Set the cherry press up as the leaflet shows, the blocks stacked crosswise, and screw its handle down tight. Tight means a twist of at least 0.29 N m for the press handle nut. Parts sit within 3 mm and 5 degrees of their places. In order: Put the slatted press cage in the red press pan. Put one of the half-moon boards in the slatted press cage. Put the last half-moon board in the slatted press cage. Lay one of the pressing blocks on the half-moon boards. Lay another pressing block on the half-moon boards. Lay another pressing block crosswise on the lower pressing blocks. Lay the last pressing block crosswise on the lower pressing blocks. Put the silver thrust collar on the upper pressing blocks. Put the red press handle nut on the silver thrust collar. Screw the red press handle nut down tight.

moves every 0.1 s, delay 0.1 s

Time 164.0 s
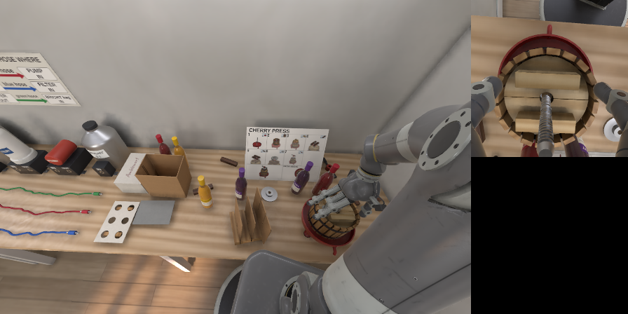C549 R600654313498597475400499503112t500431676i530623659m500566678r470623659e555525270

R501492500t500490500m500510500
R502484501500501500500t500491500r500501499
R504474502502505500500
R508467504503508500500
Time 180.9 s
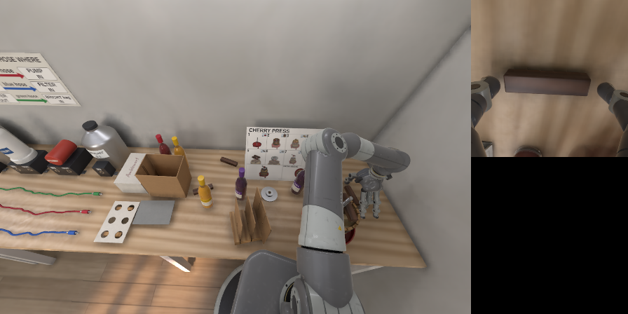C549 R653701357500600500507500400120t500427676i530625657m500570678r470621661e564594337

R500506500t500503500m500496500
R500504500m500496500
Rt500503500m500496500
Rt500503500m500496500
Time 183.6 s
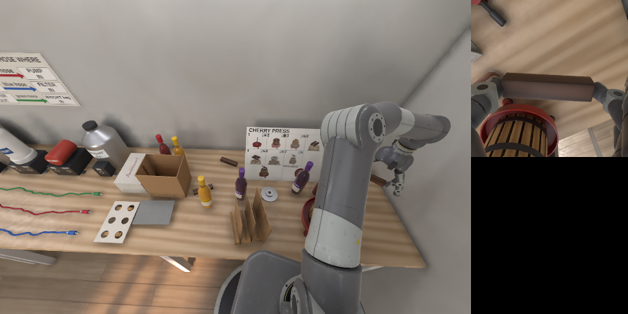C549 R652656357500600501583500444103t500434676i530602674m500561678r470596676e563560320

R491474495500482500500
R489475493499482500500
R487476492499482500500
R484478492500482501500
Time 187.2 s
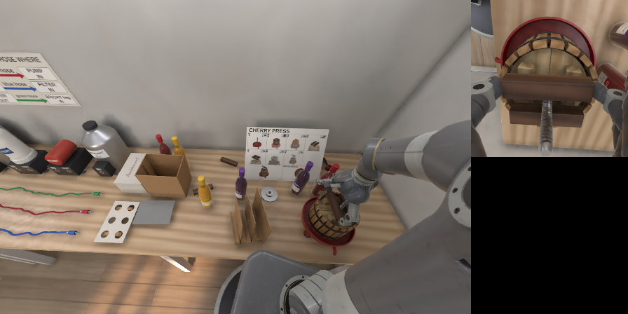C549 R593652321500600500500500600103t500434676i530602674m500560678r470594676e549522256

R502502500500501500500
R504504500500501501500
R504506500
R503506500
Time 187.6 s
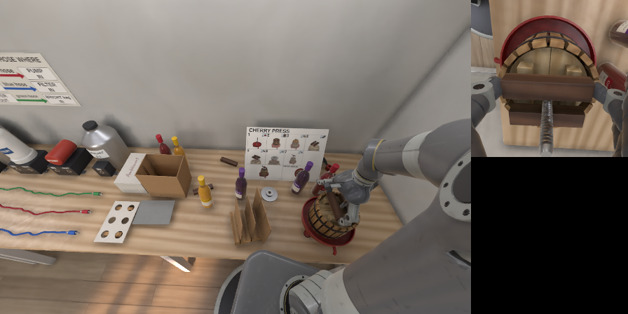C549 R594653321499600500501500600103t500434676i530602674m500560678r470594676e548523259

R501505500
R500503500
hold
R500500500
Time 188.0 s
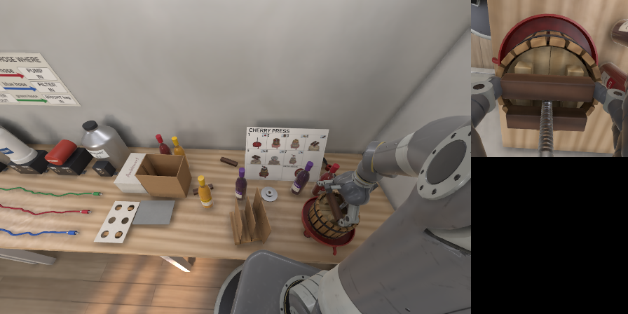C549 R595655321499600500501500600103t500434676i530602674m500560678r470594676e547523261

R500500500
hold
Rt500519501i500505497m500471498
Rt500506500i500502499m500490500
Rt500499500i500501500m500501500
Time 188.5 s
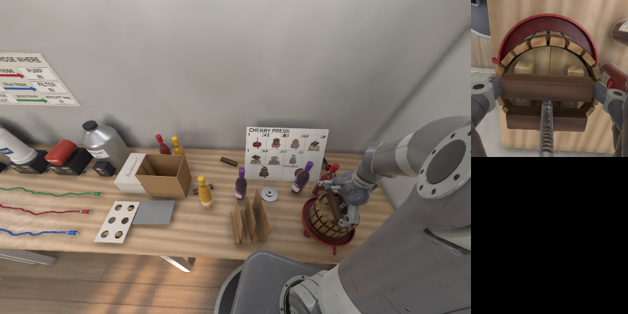C549 R595655321499600500501500600104t500433676i530603673m500560678r470594676e547523261

Rt500498500i500499501m500502500
Rt500497500m500503500
hold
Rt500497501i500504497m500505500r500506497
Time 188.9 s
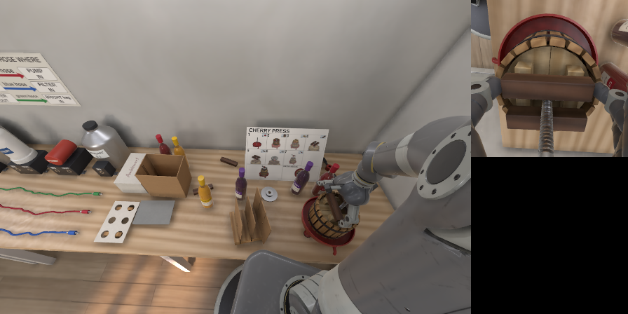C549 R595655321499600500501500600110t500430676i530601675m500564678r470594676e547523261

R500496500t500497500i500509494m500507500r500514493
R500491500i500515490r500520489
R500488500t500500499i500521485r500519488
R500488500t500499500i500517488r500515489
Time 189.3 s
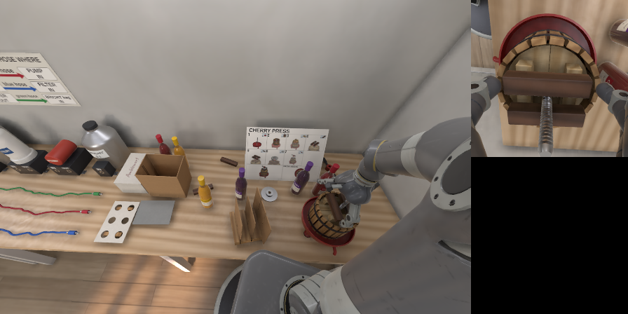C549 R595652321499600500501500600119t500428676i530612668m500570678r470613666e549523257

R500493500i500507494r500510492
Ri500506494r500506495
R500500500r500504497
Ri500505496
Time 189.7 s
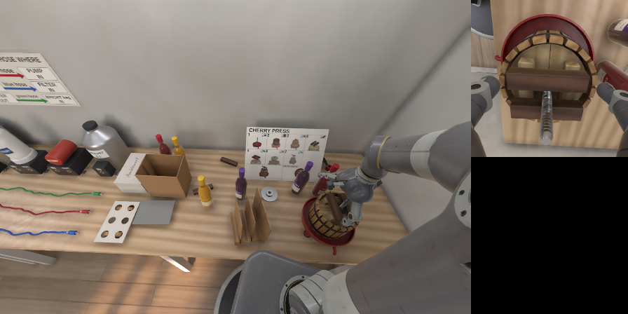C549 R595650321499600500501500600120t500427676i530622659m500570678r470624658e550522255

R500499500t500504500m500496500
R499492500t500512500m500488500
R497484501m500488500
R490475503t500509500m500488500
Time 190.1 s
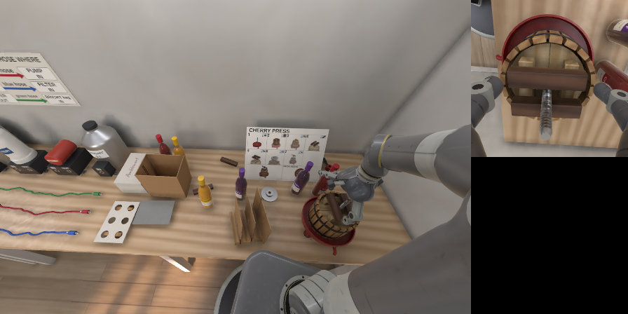C549 R594646321499600500501500600103t500435676i530625657m500561678r470625657e551522251

R482469507t500505500m500488500
R470469511t500505500m500488500
R461472514500500501500t500506500m500488500e510502481
R455478517500498502500t500509500m500488500e507501491
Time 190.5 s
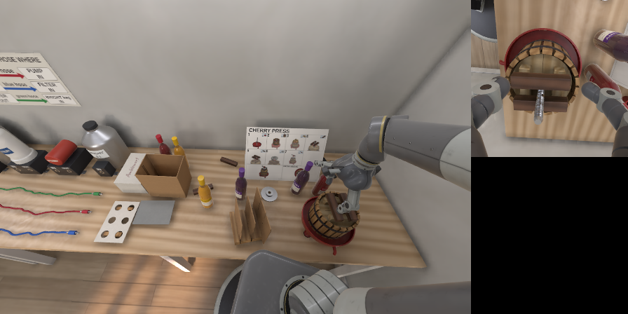C549 R582633325499600501501499600083t500441676i530625657m500547678r470625657e556523239

R453484518501496504500t500509500m500488500
R451489518501495505500t500509500m500488500
R450492517501494506500t500511500m500489500
R450494518502494506500t500512500m500495500
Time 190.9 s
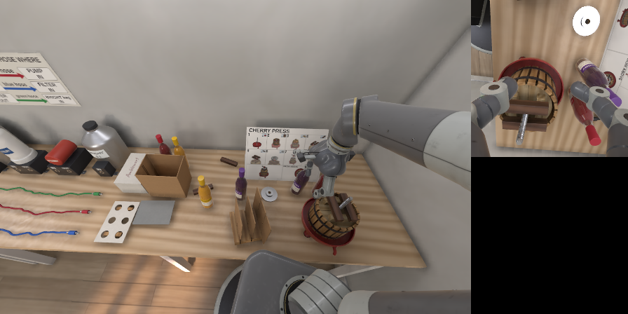C549 R561628333493600502494498600059t500451676i530625657m500533678r470625657e556523240

R451496519502495506500t500512500m500496500
R451498518501495506500t500512500
R450498519501495506500t500502499m500496499
R450498519502495506500t500507498i500497502m500487496r500497502
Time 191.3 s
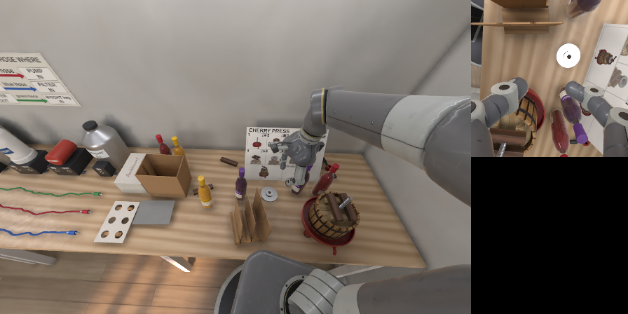C549 R539626341486599503486495599043t500463676i530625657m500529678r470625657e551522247

R451498519502495506500t500502500i500499500m500499500r500500499
R451498519502495506500t500507499i500498502m500494499r500499501
R450498519501495507500t500501501i500502498m500507502r500502498
R450498519501495507500t500502500r500501499
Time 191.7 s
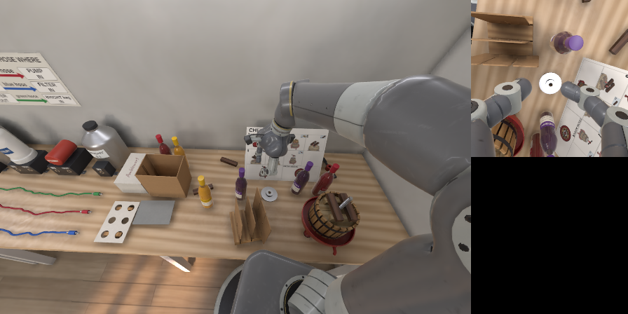C549 R517625350478597503479492597033t500467675i530624657m500524677r470625657e543522256

R450498519501495506500
R451500519501496506500t500501500i500505496r500505496
R451502520502496506500i500505496r500505496e474507521
R451506520502495506500
